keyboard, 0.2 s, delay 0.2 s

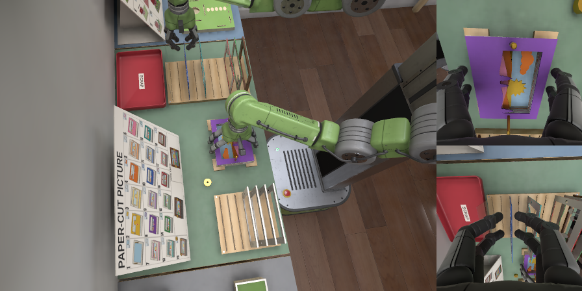R -86 778 659, 0 100 0, 99 0 14, 19, tips 18 -18 146, 18 17 147, -18 17 147, -18 -17 147. L 95 908 341, 0 100 -3, -99 -1 -15, 126, tips 18 79 144, 18 -79 144, -18 -79 144, -18 79 144. Base. Camera 941, 4 94 34, 100 -5 0

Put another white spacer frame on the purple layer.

L> r16 s3 i1 x2 thumb 0 -9 2 index 0 10 2 middle 0 11 1 ring 0 -9 2
